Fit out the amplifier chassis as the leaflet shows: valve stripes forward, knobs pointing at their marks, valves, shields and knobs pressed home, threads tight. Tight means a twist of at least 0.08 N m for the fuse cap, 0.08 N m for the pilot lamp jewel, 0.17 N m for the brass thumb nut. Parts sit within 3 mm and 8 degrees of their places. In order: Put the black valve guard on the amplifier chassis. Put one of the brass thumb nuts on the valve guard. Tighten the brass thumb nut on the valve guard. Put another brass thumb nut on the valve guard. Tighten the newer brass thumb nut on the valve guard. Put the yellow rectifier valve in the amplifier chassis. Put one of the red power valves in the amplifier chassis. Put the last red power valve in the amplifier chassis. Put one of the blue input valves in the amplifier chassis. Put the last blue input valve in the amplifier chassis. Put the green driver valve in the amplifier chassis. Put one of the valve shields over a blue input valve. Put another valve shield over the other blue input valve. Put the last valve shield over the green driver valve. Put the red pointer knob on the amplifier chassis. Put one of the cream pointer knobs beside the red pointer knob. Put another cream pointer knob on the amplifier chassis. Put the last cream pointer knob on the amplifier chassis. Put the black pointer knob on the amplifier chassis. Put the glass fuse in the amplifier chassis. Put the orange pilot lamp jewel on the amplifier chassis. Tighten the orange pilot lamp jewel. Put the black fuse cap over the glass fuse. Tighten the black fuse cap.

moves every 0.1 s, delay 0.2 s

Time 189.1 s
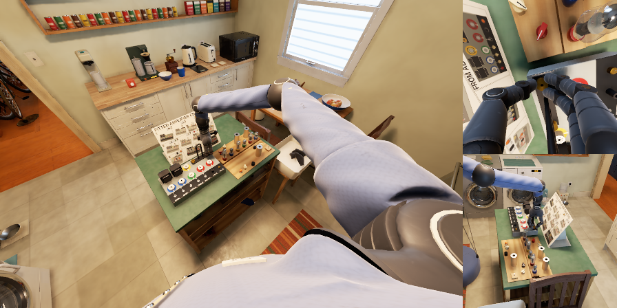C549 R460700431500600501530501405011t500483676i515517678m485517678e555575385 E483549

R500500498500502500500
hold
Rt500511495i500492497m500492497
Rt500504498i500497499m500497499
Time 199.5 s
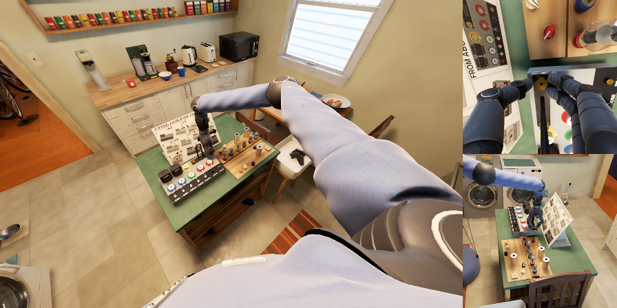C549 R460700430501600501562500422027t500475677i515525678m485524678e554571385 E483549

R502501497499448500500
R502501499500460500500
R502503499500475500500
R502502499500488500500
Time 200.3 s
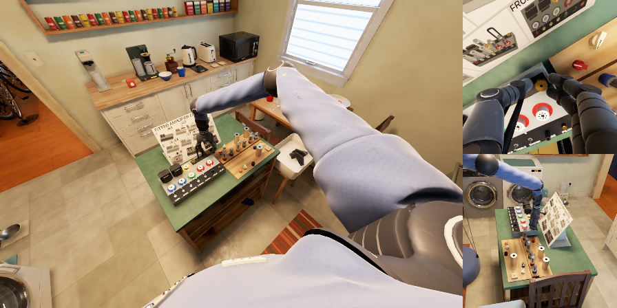C549 R460701430501600501599499511027t500474677i515524678m485524678e549560386 E483549

hold
Rt500506500i500494500m500495500
hold
Rt500506500i500494500m500495500
Rt500506500i500494500m500494500
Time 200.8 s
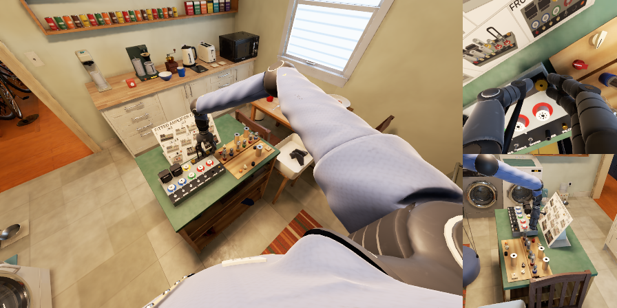C549 R460701430501600501599499511022t500477677i515521678m485522678e549560386 E483549

Rt500501500i500494500m500494500
Rt500503499i500498499m500498499
Rt500509496i500494497m500495497
Rt500515494i500491496m500491496
R501501499500510500500t500516493i500489495m500489496
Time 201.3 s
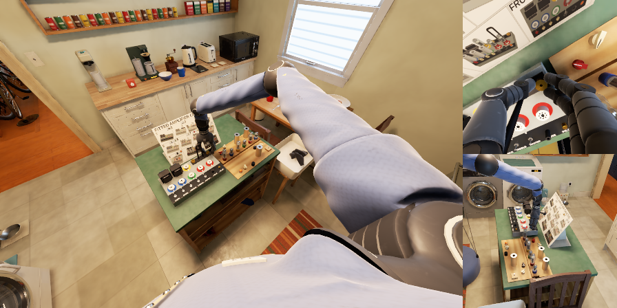C549 R460701430501600501599499511015t500480678i515517679m485518679e549560386 E483549

R502500500500531500500i500489496
R502500500500547501500
R503500501500554501500i500489496e490526497
R503500500500554500500
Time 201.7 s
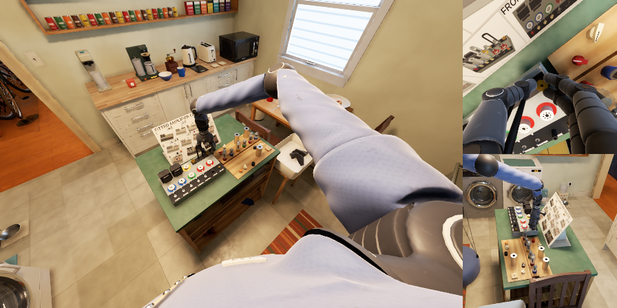C549 R460701430501600501600499492011t500483676i515516678m485517678e550563386 E483549

R502500500501554500500
R502500500501553500500
R502500499500553500500
R502500499500551501500
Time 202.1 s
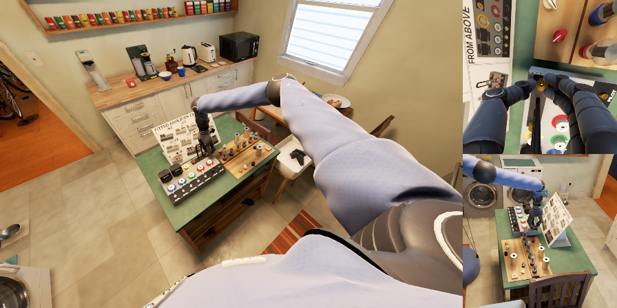C549 R460701430500600501565501424011t500483676i515516678m485517678e554571385 E483549

R502500499500535501500
R501500499500515500500
hold
hold
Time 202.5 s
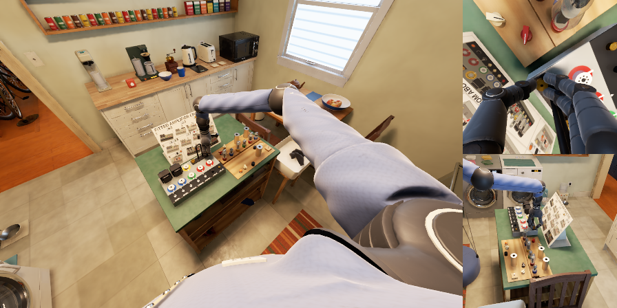C549 R461701431500600501503501400011t500483676i515516678m485517678e557579384 E483549

Rt500512496i500490497m500491497
R501500499500498500500t500505499i500496499m500496499
Rt500499500i500501500m500501500
R501500499501495500500t500498500i500502500m500502500
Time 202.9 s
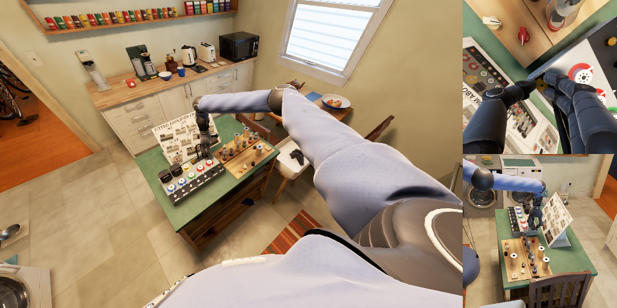C549 R461701431501600501500501400011t500483676i515516678m485517678e556579384 E483549

R500499499501479500500t500497500i500503500m500503500
R500498498500460500500t500496500i500503500m500504500e476487501
R500498498499450500500t500494499i500506499m500506500
R501498499500447500500i500505499m500504500
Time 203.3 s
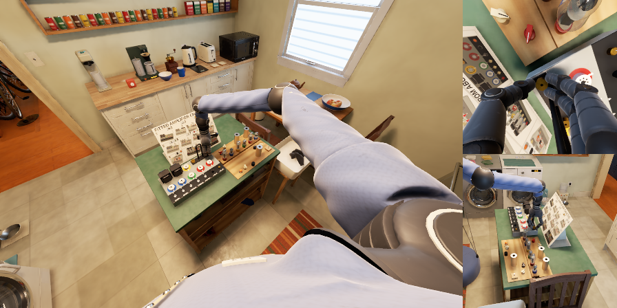C549 R460701430501600501521501402018t500480677i515520679m485520678e556578384 E483549

R501500498500447500500t500497500i500503500
R501500498500447500500
R501500498499446500500
R502500498499448500500i500499500e472485499
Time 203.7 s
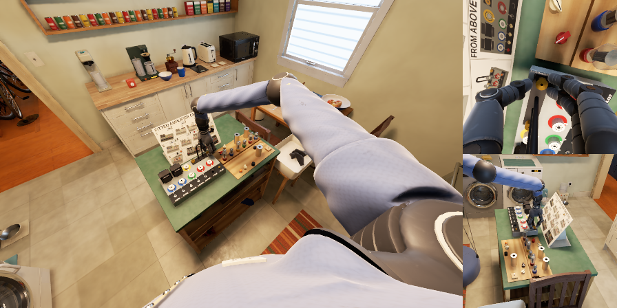C549 R460701430501600501583500444028t500474676i515525678m485524678e553569386 E483549

R502501499500462500500
R502503499500476500500
R502503498500489500500
hold
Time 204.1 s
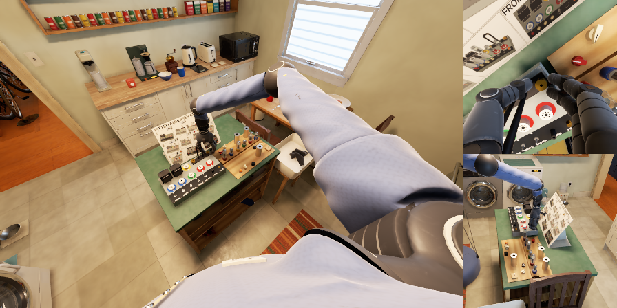C549 R460700430501600501600499505028t500474677i515524678m485524678e549561386 E483549

R502500499
hold
Rt500504500i500495500m500496500
Rt500505500m500495500
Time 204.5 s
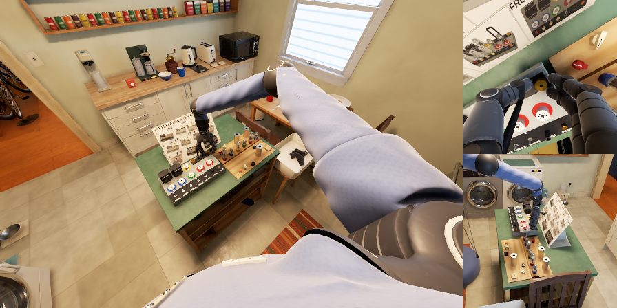C549 R460701430501600501599499511028t500474677i515524678m485524678e549560386 E483549

Rt500505500i500495500m500495500
Rt500505500i500495500m500495500
Rt500505500i500495500m500495500
Rt500501500i500494500m500500499
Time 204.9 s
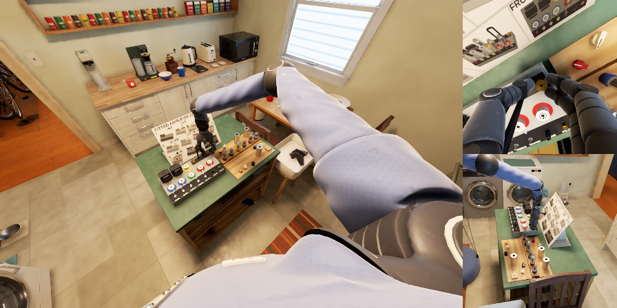C549 R460701430501600501599499511018t500479677i515519678m485520678e549560386 E483549

Rt500503499i500497499m500497499
Rt500509496i500494497m500493497
Rt500511495i500493496m500491497
hold
R502500499500503500500i500492497
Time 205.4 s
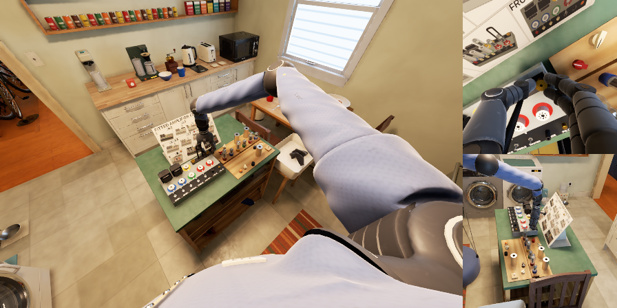C549 R460701430501600501599499511014t500481677i515516678m485518678e549560386 E483549

R502500499500522501500
R502500500500542501500t500509497
R502500500500553500500t500510496m500492497
R502500500500555500500t500512496i500490497m500491497
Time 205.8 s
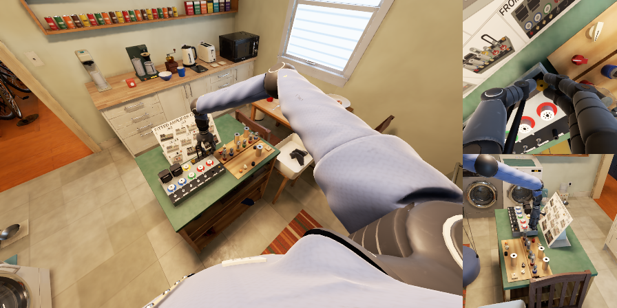C549 R460701430500600501599500490012t500482676i515516678m485517678e550562386 E483549

R502500500501554500500t500514495i500489496m500489497
R502500499501553500500t500513495e486523496
R502500499500552500500
R502500499500552501500m500490496
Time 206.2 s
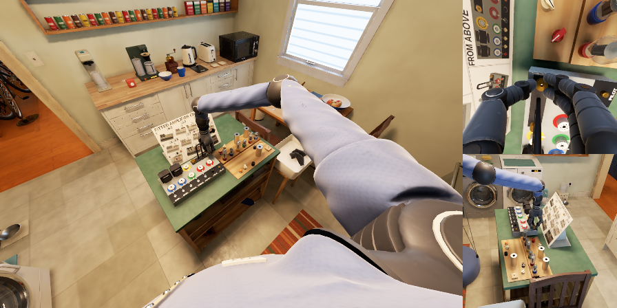C549 R460701430501600501563501422011t500483676i515516678m485517678e554571385 E483549

R502501499500543500500
R501500499500523500500
hold
hold
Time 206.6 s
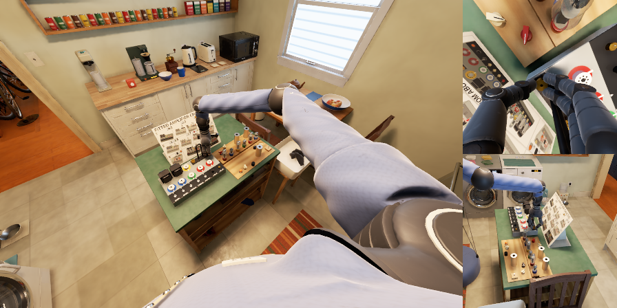C549 R461701431500600501506501400011t500483676i515516678m485516678e556579384 E483549

Rt500511496i500491497m500492497
R501500499500498500500t500504499i500497499m500497499
Rt500499500i500501500m500501500
R500500499500495500500t500498500i500502500m500502500
R500499499500479500500t500497500i500503500m500503500
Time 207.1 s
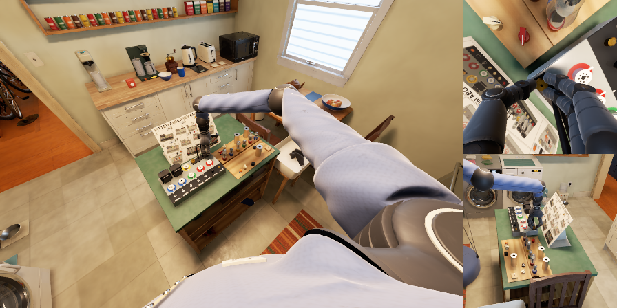C549 R461701431501600501501501400012t500482676i515516678m485517678e556579384 E483549

R500498498500460500500t500496500i500503500m500504500
R500498499500450500500t500494500i500506500m500505500e475484501
R501498499500447500500t500496500i500506499
R501499499500447500500i500503499
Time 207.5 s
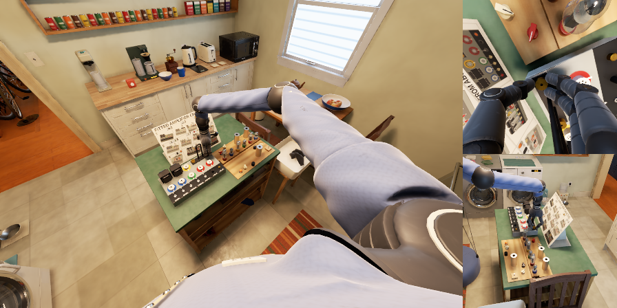C549 R460701430501600501530501405019t500479677i515520679m485520678e555576385 E483549

R501500498500447500500
R501500497500446500500m500501500
R502501497500449500500
R502501499500461500500
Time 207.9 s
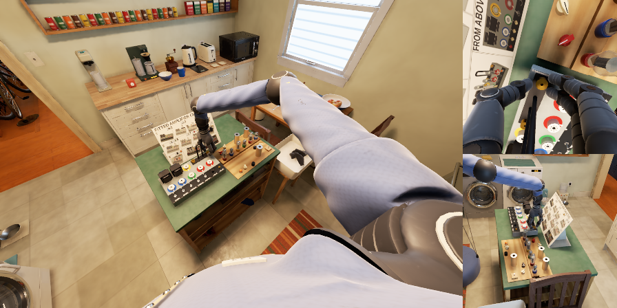C549 R460700430501600501588500453027t500475677i515525678m485524678e552567386 E483549

R502503499499476500500e475496497
R502502499499489500500
hold
hold
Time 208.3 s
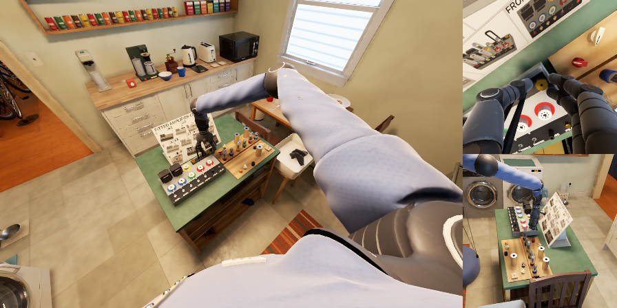C549 R460701430501600501600499508027t500475677i515525678m485524678e549561386 E483549

hold
Rt500505500i500496500m500495500
hold
Rt500505500m500495500
Rt500505500i500496500m500495500
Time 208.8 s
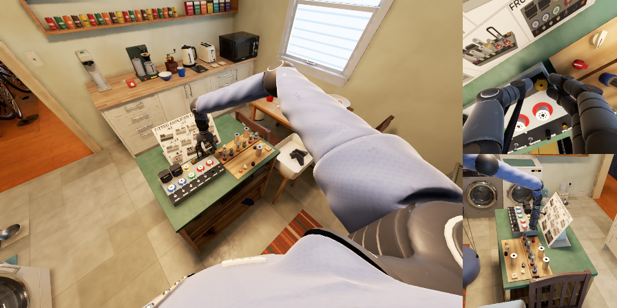C549 R460701430501600501599499511027t500475677i515525678m485524678e549560386 E483549

Rt500505500i500496501m500495500
Rt500500499m500500499
Rt500499499i500495500m500500499
Rt500504499i500498499m500496499
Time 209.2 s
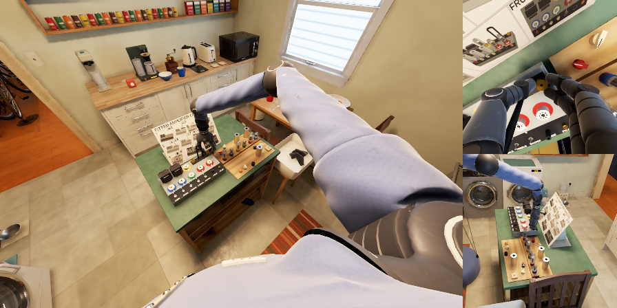C549 R460701430501600501599499511015t500481677i515519678m485519679e549560386 E483549

Rt500511497i500495498m500492498
Rt500513496i500493497m500490498
R501501499501511500500m500491497
R502500500501533500500
R502500500500549501500t500511496i500492497m500491497
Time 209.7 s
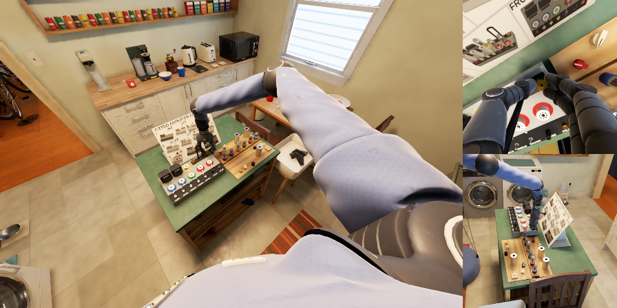C549 R460701430501600501599499511012t500482677i515517678m485517678e549560386 E483549

R503501501500555501500t500512495i500491496m500490496
R503500500500554500500t500514494i500489496m500488496
R502500499500553500500i500490496
R502500499500552500500
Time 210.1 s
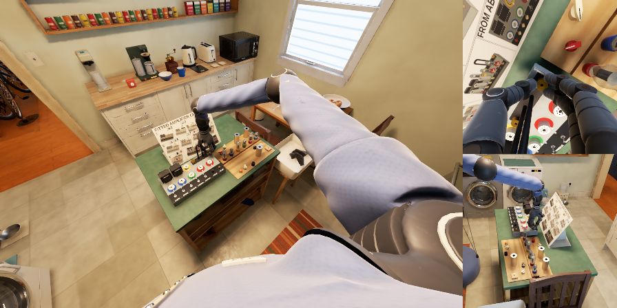C549 R460701430500600501588500452011t500483677i515517678m485517678e553568386 E483549

R502500499500552500500
R502500499500551500500
R502500499501533500500
R501500498501513500500
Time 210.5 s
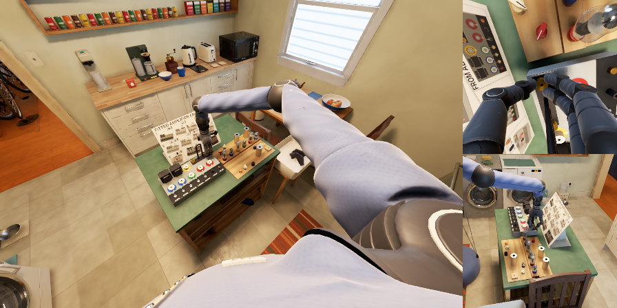C549 R460701430500600501530501405011t500483676i515517678m485516678e556577384 E483549

Rt500513495i500491497m500490496
Rt500511496i500493498m500492497
Rt500509497i500494498m500493498
Rt500504499i500497499m500497499
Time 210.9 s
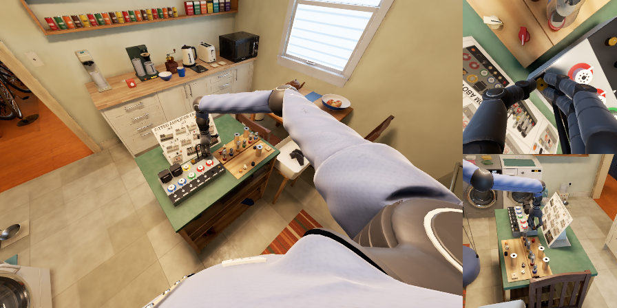C549 R461701431500600501500501400011t500483677i515517678m485516678e557580384 E483549

R501500499500499500500t500500499i500501500m500501500
Rt500498500i500502500m500502500
R501500499500496500500t500497500i500503500m500503500
R501499499500480500500t500496500i500504500m500504500e476494501
R500498499500462500500t500494500i500507500m500506500
R500498499500451500500i500505500
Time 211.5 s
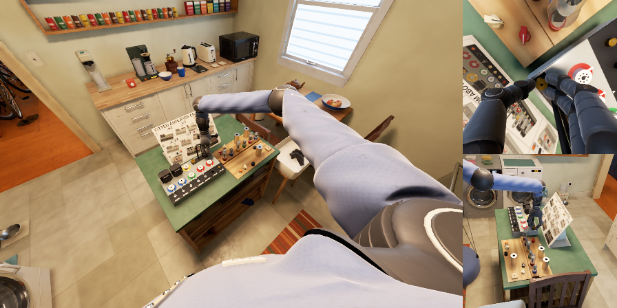C549 R460701431500600501503501400016t500480677i515519678m485519678e556580384 E483549

R501499498500448500500i500502500
R502500498500447500500
R502500498500447500500
R501500498499446499500e469484499
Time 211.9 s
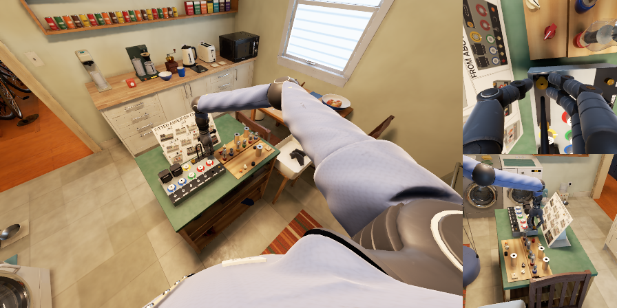C549 R460700430500600501562501422028t500474677i515525678m485524678e554572385 E483549

R501500498500447499500
R501501499500460500500
R503503498500475500500
R502502499500488500500
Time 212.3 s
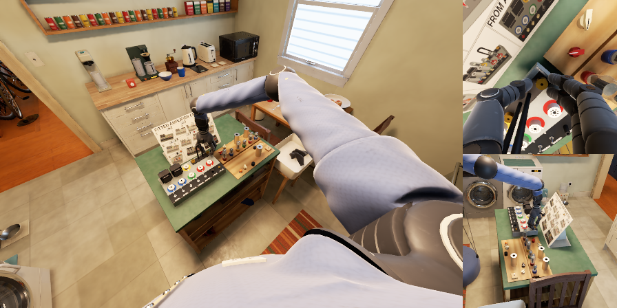C549 R459700430501600501599499488028t500474677i515525678m485524678e550563386 E483549

hold
hold
Rt500504500i500497500m500496500
Rt500506500i500495500m500494500
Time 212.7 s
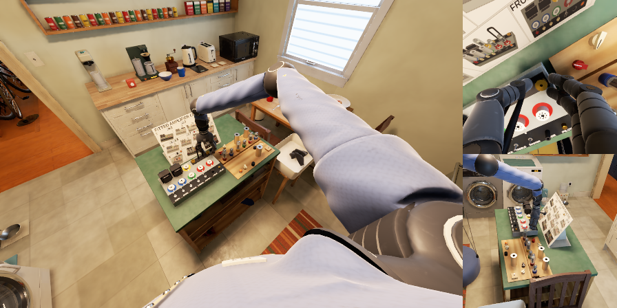C549 R460701430501600501599499512028t500474677i515525678m485524678e549561386 E483549

Rt500506500i500495500m500494500
Rt500506500i500495500m500494500
Rt500506500i500495500m500499500
Rt500501499i500495500m500500499
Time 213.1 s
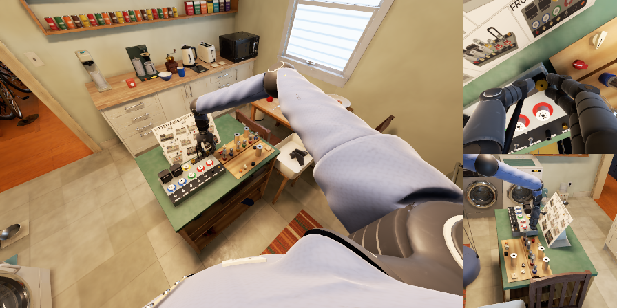C549 R460701430501600501599499511018t500479677i515521678m485520679e549561386 E483549

R502501499t500504498i500498499m500496498
Rt500509496i500495497m500491497
R502501499500502500500t500513496i500493497m500489497
R502500499500520501500
R502500500500541501500t500511496i500493498
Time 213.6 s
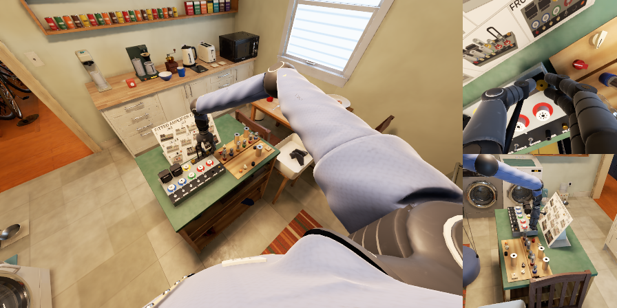C549 R460701430501600501599499511014t500482677i515517678m485518678e549561386 E483549

R503500501500552500500t500511495i500492497
R503501500500554500500t500513494i500490496m500489496
R502500500500554500500t500515494i500489496m500488496e486524496
R502500499500554500500
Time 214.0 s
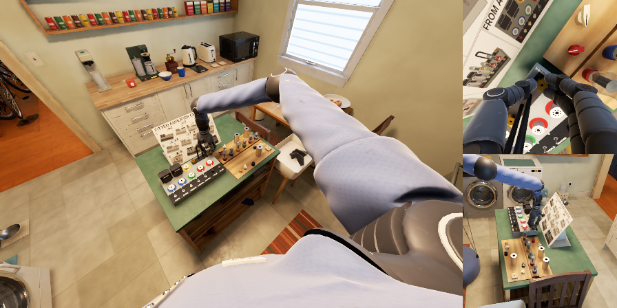C549 R460701430500600501593500463012t500483677i515517678m485517678e552567386 E483549

R502500499500552500500
R502500499501552500500
R502500499501544500500
R502500498500525500500
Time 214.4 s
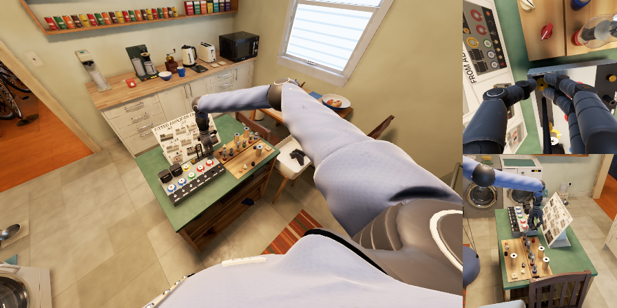C549 R460701430500600501540501408011t500483677i515517678m485517678e555575385 E483549

hold
hold
Rt500512495i500491497m500490497
R500500498500498500500t500505498i500496499m500496499
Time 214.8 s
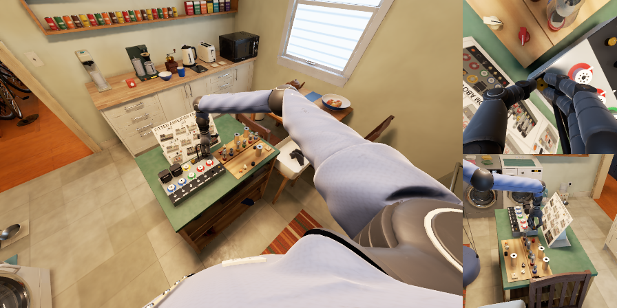C549 R461701431500600501500501400011t500483677i515517678m485517678e556580384 E483549

Rt500499500i500501500m500501500
R501500499500495500500t500498500i500502500m500502500
R500499499500478500500t500498500i500503500m500503500
R500498498500460500500t500497500i500504500m500504500
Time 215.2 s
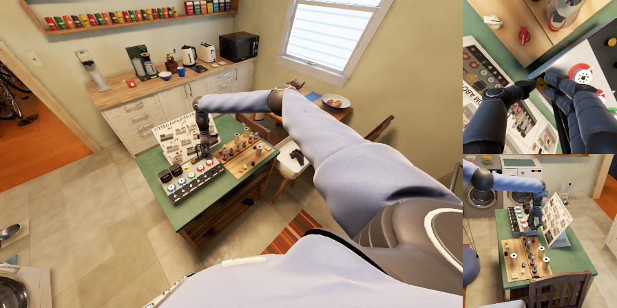C549 R460701431501600501502501400014t500481677i515518678m485517679e556580384 E483549

R500498498500450500500t500493500i500507500m500507500e474484502
R501499499500447500500t500493499m500505500
R502500499500447500500t500496500i500502500
R502500498500447500500
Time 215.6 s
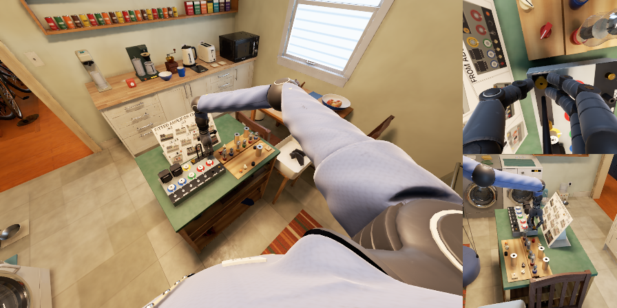C549 R460700430501600501556501417025t500476677i515524678m485523679e555574385 E483549

R501500498500446500500t500501500
R501500498500449500500
R501501498500462500500
R502503498499477500500
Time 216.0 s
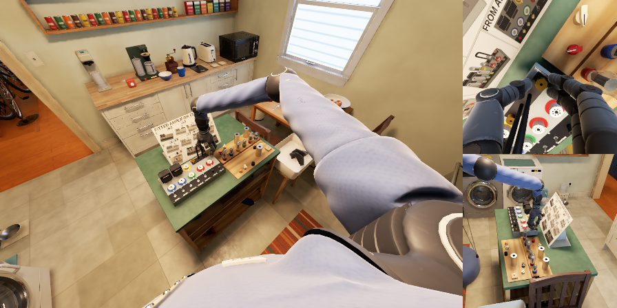C549 R460700430500600501598500481029t500474677i515525678m485525679e552566386 E483549

R502502499500489500500
R502501499500496500500
hold
hold
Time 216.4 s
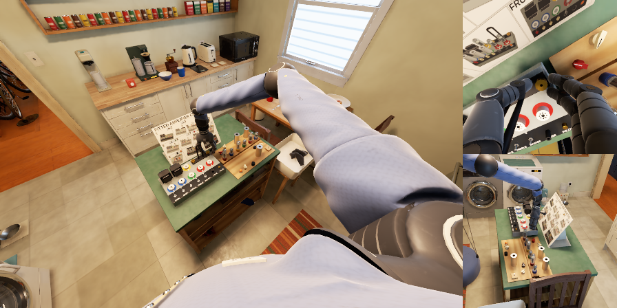C549 R460701430501600501599499511028t500474677i515525678m485525679e550562386 E483549

Rt500505500i500496500m500494500
Rt500506500i500495500
Rt500506500i500495500m500494500
Rt500506500i500495500m500493500
Rt500506500i500495500m500497499
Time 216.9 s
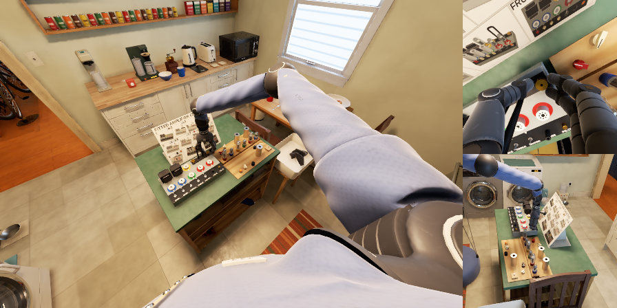C549 R460701430501600501599499512021t500478677i515522678m485521679e550561386 E483549

Rt500500499i500495500m500499499
Rt500506497i500496498m500494497
Rt500510496i500493497m500490497
R502501499500504500500t500512496i500493497m500490497
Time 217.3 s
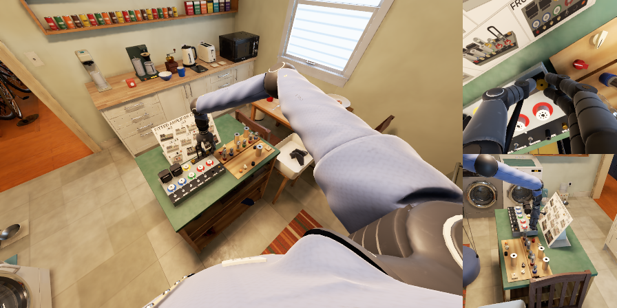C549 R460700430501600501599499512015t500481677i515518679m485518679e550561386 E483549

R502500500500522500500e484513497
R502500501500542500500
R502500501500553500500t500511496i500492497
R503501500501555500500t500512495i500490496m500489496
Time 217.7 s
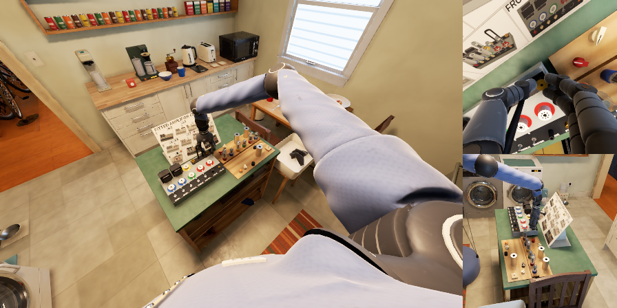C549 R460701430501600501600499499012t500483676i515517678m485516678e550563386 E483549

R503501500501554500500t500514494i500489496m500488496
R503501500500554500500i500490496
R503501499500552501500
R502501499501552500500
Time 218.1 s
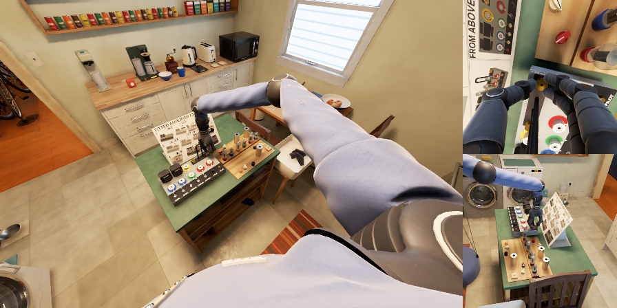C549 R460701430501600501570500429011t500483676i515517678m485516678e554572385 E483549

R502501499500543500500e482517496
R501501499500523500500
hold
Rt500512495i500491497m500490496
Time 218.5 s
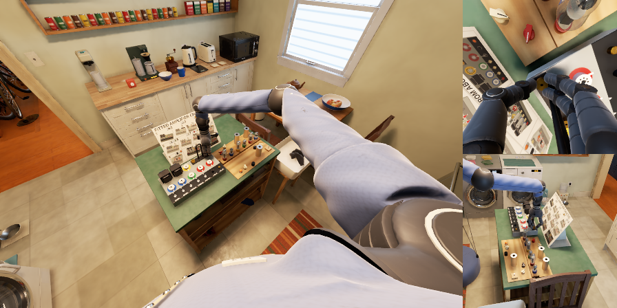C549 R460701431500600501512501401011t500483676i515517678m485516678e556579384 E483549

Rt500513494i500490496
Rt500507497i500495498m500494498
R501501498500499500500t500501500i500499500m500499500
Rt500499500i500501500m500501500
R501501499500498500500t500498500i500503500m500503500
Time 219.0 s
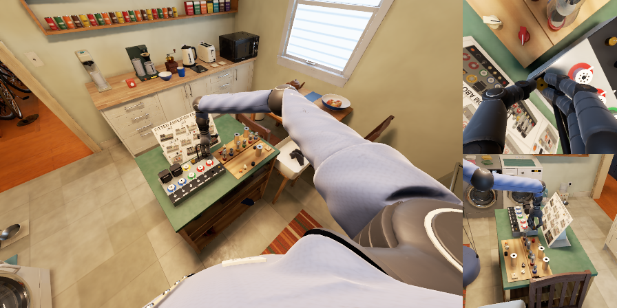C549 R460701431500600501500501400011t500483676i515517678m485516678e556580384 E483549

R501500499500489500500t500497500i500504500m500504500
R501499499500471500500t500494500i500507500m500508500
R501498499500456500500t500494500i500506500
R501498499500449500500i500502500m500504500
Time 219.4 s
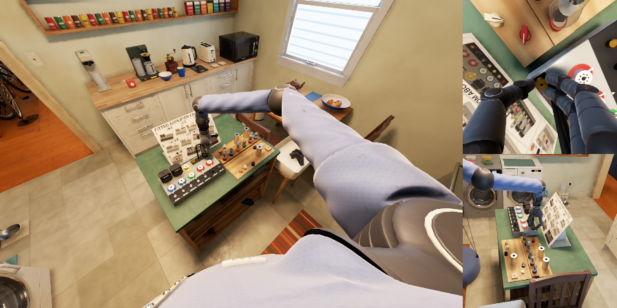C549 R460701431501600501507501400017t500480677i515520678m485518678e556579384 E483549

R501499498500447500500t500499500
R501500498500446500500
R501500498500446500500e473482500
R501500498500447500500
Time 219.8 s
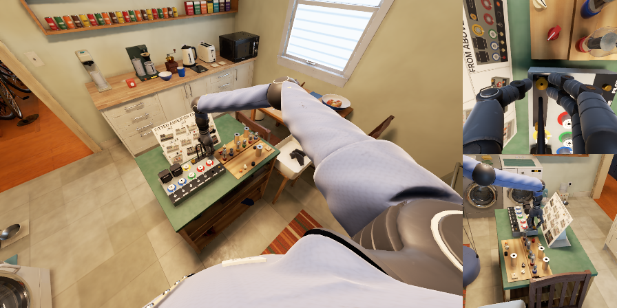C549 R460701430501600501570500428028t500474677i515525678m485524678e554572385 E483549

R501500498500453500500
R502502498500467500500
R502503499500482500500
R503502499500493500500
